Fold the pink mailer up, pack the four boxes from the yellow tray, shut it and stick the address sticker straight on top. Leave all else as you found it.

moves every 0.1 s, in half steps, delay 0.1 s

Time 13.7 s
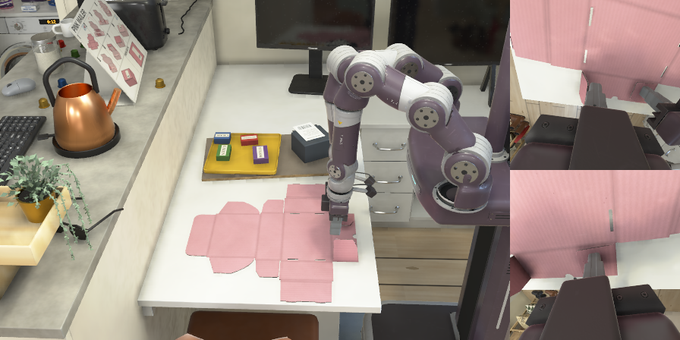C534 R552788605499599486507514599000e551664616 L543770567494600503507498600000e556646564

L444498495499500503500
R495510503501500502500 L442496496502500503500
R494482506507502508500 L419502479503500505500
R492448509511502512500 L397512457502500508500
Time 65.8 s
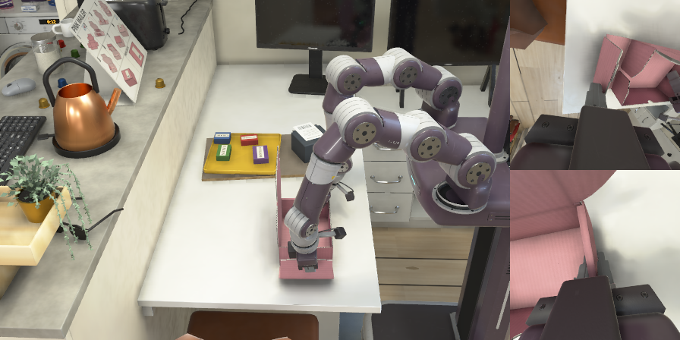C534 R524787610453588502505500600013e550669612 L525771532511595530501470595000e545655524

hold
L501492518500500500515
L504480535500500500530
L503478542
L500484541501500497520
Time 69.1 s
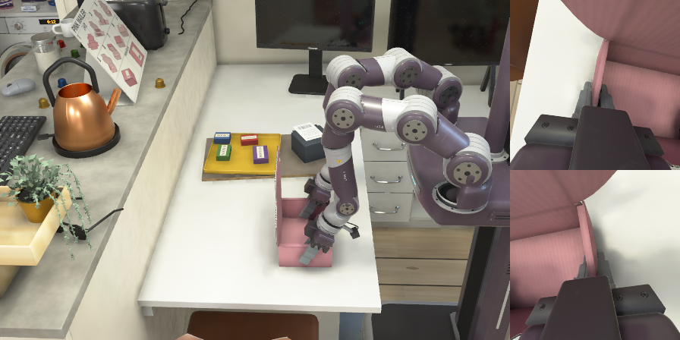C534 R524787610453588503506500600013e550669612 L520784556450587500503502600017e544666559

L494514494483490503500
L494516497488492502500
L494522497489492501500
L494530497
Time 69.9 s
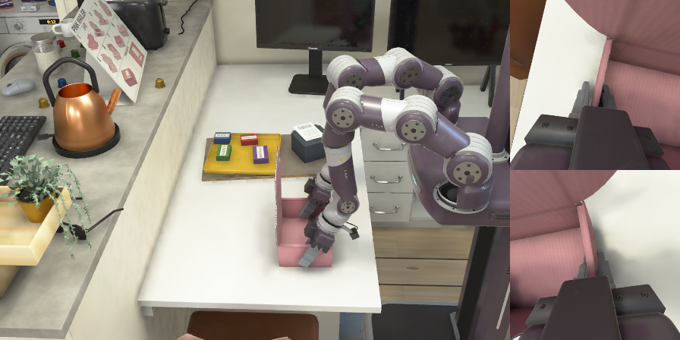C534 R524787610453588503506500600013e550670612 L520787555451587492500509600028e544669563

hold
L492528498
hold
hold
R490514503501498506513 L492526498
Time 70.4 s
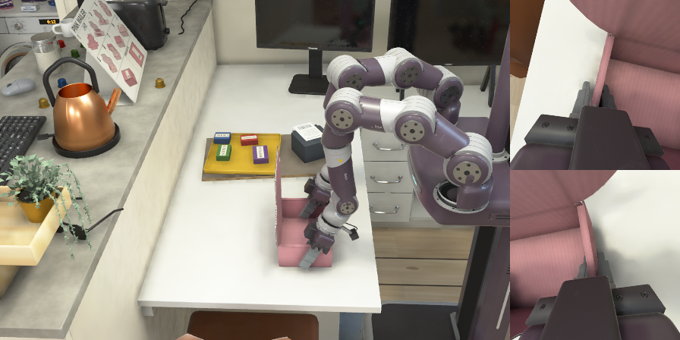C534 R524787610453588503506500600013e550670612 L520787555451587491499510600022e544669563

R488510507
R485504506
R487500505
hold
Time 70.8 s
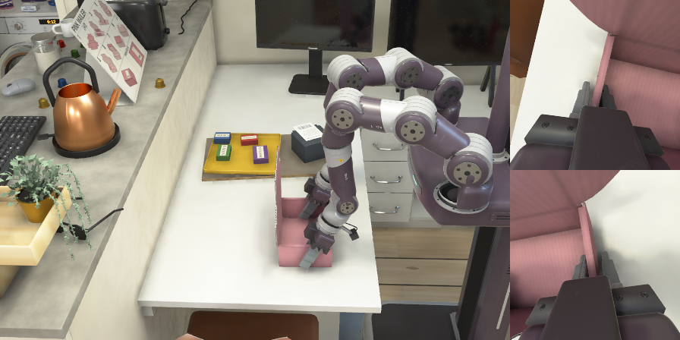C534 R524787611452588503505499600026e550669612 L520787555451587491499510600022e544669563

hold
hold
L493526495491496505500
L492524493487496505500
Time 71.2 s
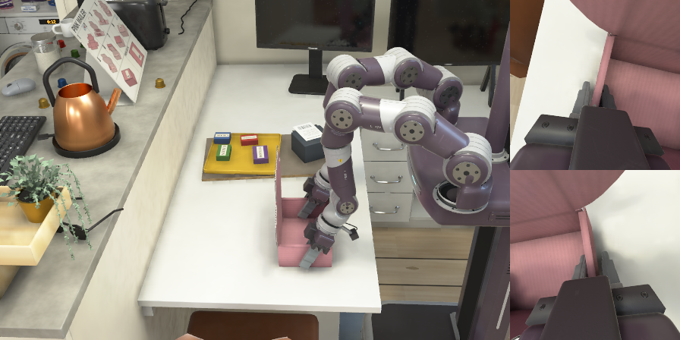C534 R523786611451587503505499600026e550669612 L520787555451587491499510600022e544669563

L493524492484494504500
L492526491484494504497
L492526491487494505500
hold
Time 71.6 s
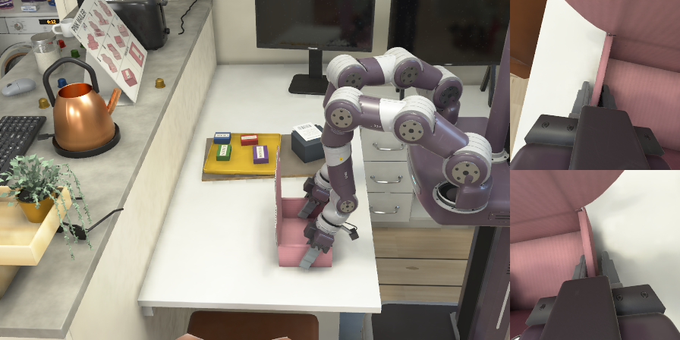C534 R523786611450587503505499600026e550669612 L520787554452587488500514599023e544669565

hold
L493524495
hold
hold
L492524498496496505504
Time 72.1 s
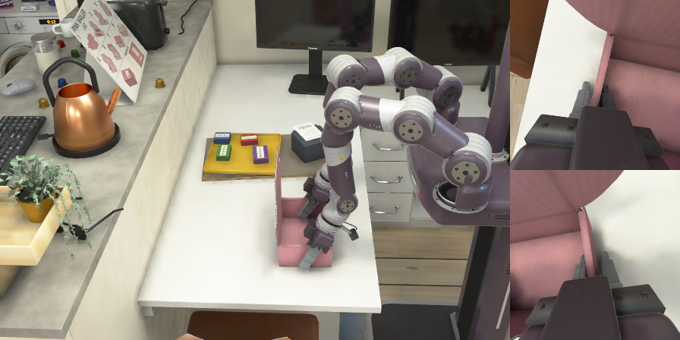C534 R523786611450587503505500600026e550669612 L520787554452586486499515599023e544670565

L493526499500496504500
L492526502503496505500
L493526504505496504500
hold
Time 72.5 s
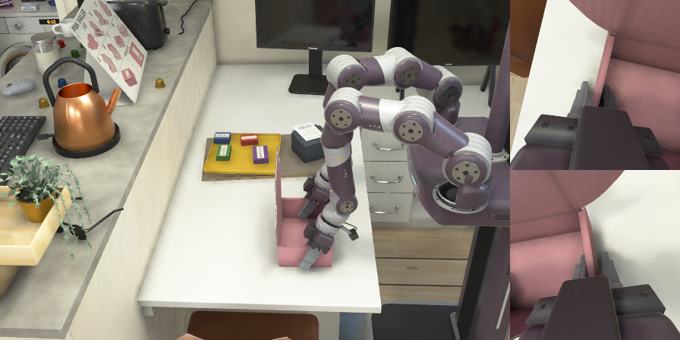C534 R523786611450587503505500600026e550669612 L520788554452587488498513599026e544670565

hold
hold
L490512503499500507500
L490500506504504507500
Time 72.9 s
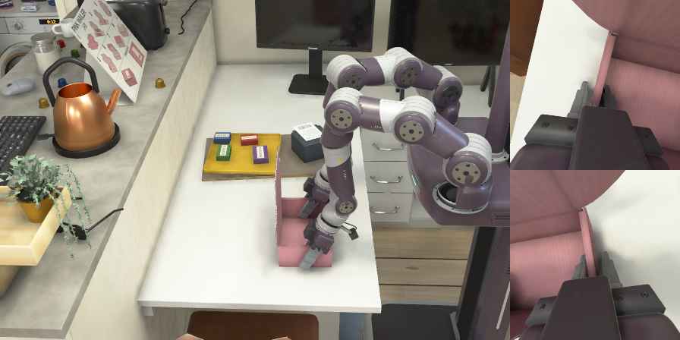C534 R523786611450587503505499600026e550669612 L521788555453588490498510599027e544669564

R497504502 L489496509511508507500
L492498507516512505500
L498498504513508502500
hold
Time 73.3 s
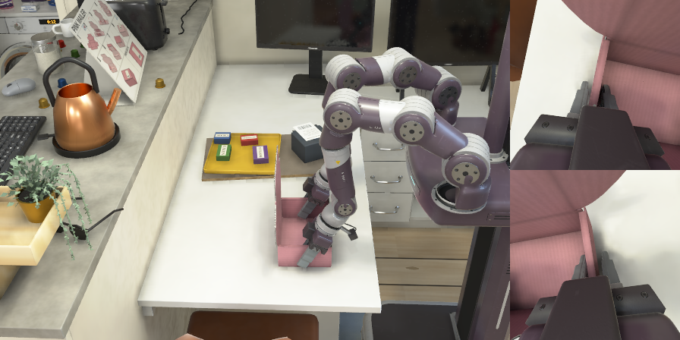C534 R522786611451587503505499600026e550669612 L519786556451587500504503600027e544668560

L498502501501500502500
R498506504498500501483 L498504501500500500483
hold
R498506501500500500500
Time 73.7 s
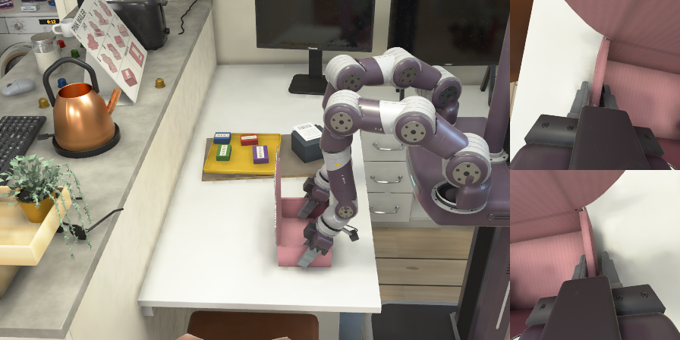C534 R523786611450587503505500600015e550669612 L520786556450587503505500600027e543668558

hold
R498504501 L497504502
R499498503500498500495 L497496502498498501495
R499490503 L495488503
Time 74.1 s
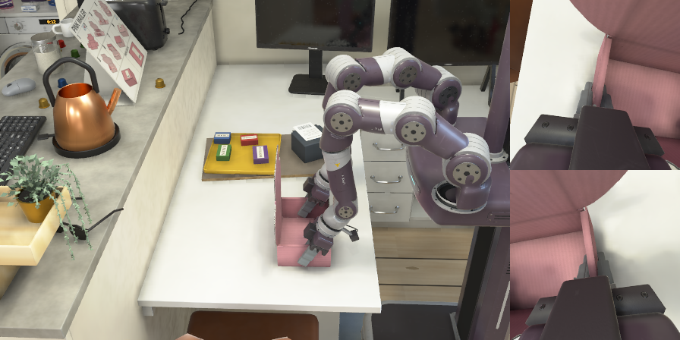C534 R522786611450587503505500600014e550669612 L520786556450587503505500600014e543668558

R494488513500500500500 L487486514500500500500
R487490526 L481488527
R477494541500500500500 L469494543500500500500
R473500550500502500500 L463500553500502500500
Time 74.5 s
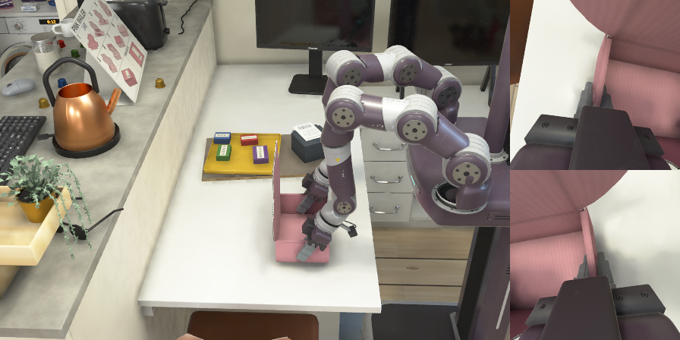C534 R521783613450586503506500600013e550666615 L518783558450587503506500600014e545665560

R476504546 L468504548
R482504533 L474504535
R489504518500500500500 L486502520
hold
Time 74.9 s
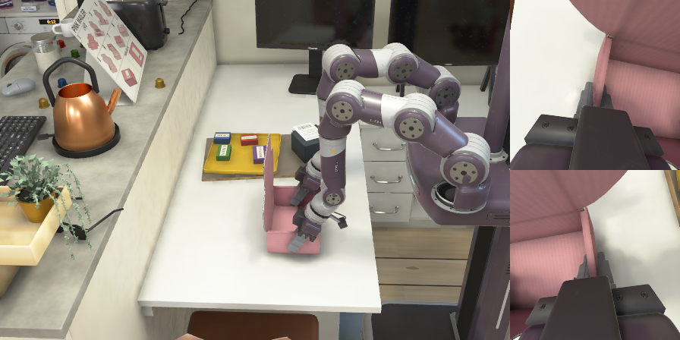C534 R516783622450586504508500600014e549666623 L512783567451587504508500600014e546665565

hold
L497504502
B500499501
B498494508
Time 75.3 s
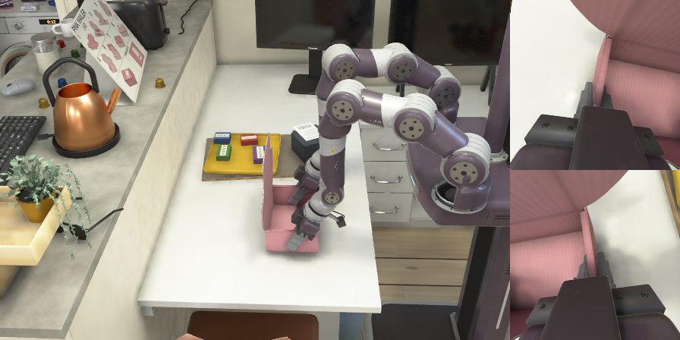C534 R516783623450586504508500600013e548666624 L512782568451587504508500600014e546665566

B496483522
B494470538
L498500508498498501500 B492459552
R501504506499498498500 B491450563
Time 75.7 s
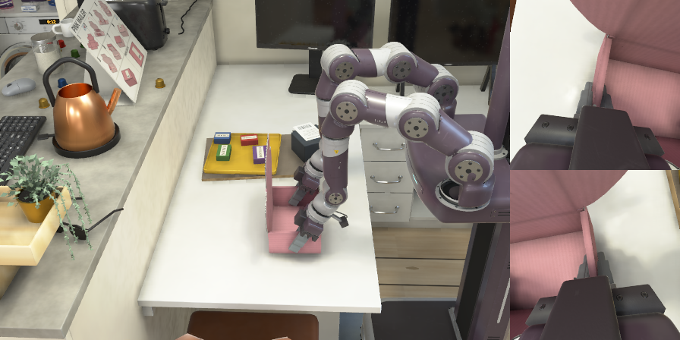C534 R516783622450586502503500600013e548666626 L515783567450587502502499600014e550665568

B491445569
B490443572
B490445570
B490449565
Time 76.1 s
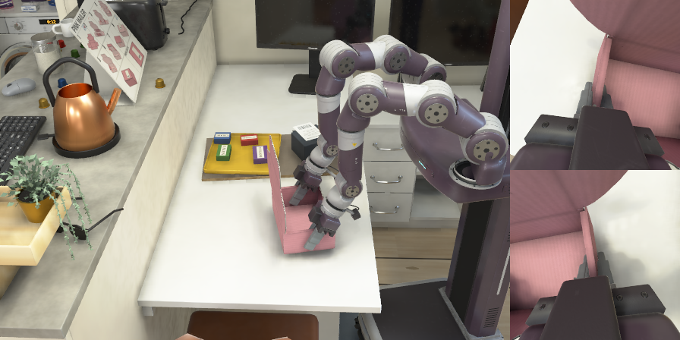C534 R516783622451587491483500599013e547666631 L526782568451587491483500598014e559665574

B492457556
B493467543
L495504496 B495478527
B498490512
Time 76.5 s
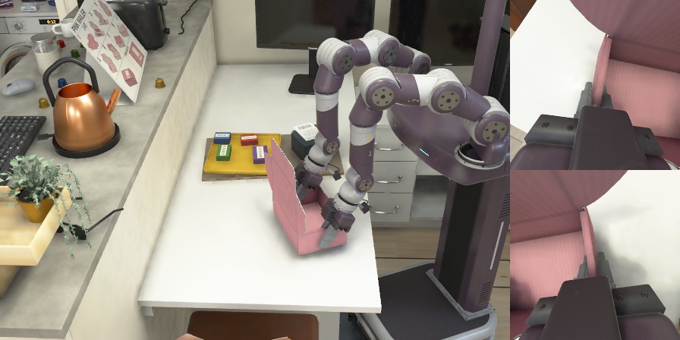C534 R516783620453587483467500594013e545666634 L535782569453587483467500594014e567665580

hold
hold
hold
hold
